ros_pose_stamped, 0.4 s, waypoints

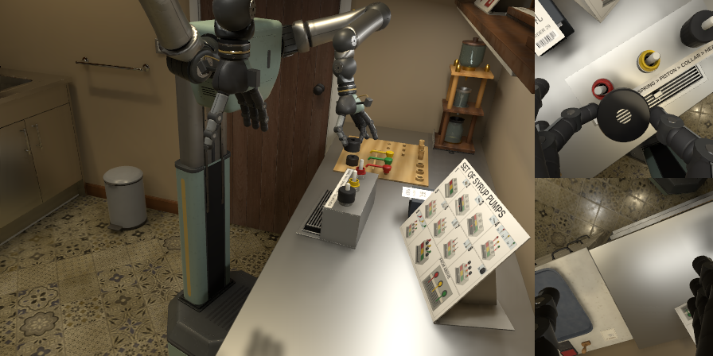R 449 -500 1320, 0 0 -100, 0 100 0, 126, tips 0 -75 145, 23 74 147, 0 74 147, -23 74 147. L 452 109 1120, 31 -13 -94, -39 -92 0, 46, tips 0 33 145, 23 -78 144, 0 -31 146, -23 -84 143. Base. Camera 974 -1141 1626, -51 74 -44, 82 58 3
right_pose: {position: {x: 0.4492, y: -0.4998, z: 1.3203}, orientation: {x: 0.000, y: -1.000, z: 0.000, w: 0.001}}
right_gripper: {position: 0.1261}
right_thumb: {thumb_x: 0.0000, thumb_y: -0.0753, thumb_z: 0.1451}
right_index: {index_x: 0.0230, index_y: 0.0736, index_z: 0.1467}
right_middle: {middle_x: 0.0000, middle_y: 0.0736, middle_z: 0.1467}
right_ring: {ring_x: -0.0230, ring_y: 0.0736, ring_z: 0.1467}
left_pose: {position: {x: 0.4520, y: 0.1086, z: 1.1203}, orientation: {x: 0.965, y: -0.199, z: 0.168, w: 0.033}}
left_gripper: {position: 0.0464}
left_thumb: {thumb_x: 0.0000, thumb_y: 0.0329, thumb_z: 0.1449}
left_index: {index_x: 0.0230, index_y: -0.0779, index_z: 0.1444}
left_middle: {middle_x: 0.0000, middle_y: -0.0312, middle_z: 0.1464}
left_ring: {ring_x: -0.0230, ring_y: -0.0835, ring_z: 0.1434}
base: {forward: 0.0000, left: 0.0000, turn_left: 0.000}

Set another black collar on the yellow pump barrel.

right_pose: {position: {x: 0.4493, y: -0.5008, z: 1.3198}, orientation: {x: 0.000, y: -1.000, z: -0.001, w: 0.001}}
left_pose: {position: {x: 0.4697, y: 0.0574, z: 1.0966}, orientation: {x: 0.955, y: -0.241, z: 0.168, w: 0.043}}
left_gripper: {position: 0.0319}
left_thumb: {thumb_x: 0.0000, thumb_y: 0.0188, thumb_z: 0.1420}
left_index: {index_x: 0.0230, index_y: -0.0776, index_z: 0.1446}
left_middle: {middle_x: 0.0000, middle_y: -0.0103, middle_z: 0.1405}
left_ring: {ring_x: -0.0230, ring_y: -0.0884, ring_z: 0.1398}
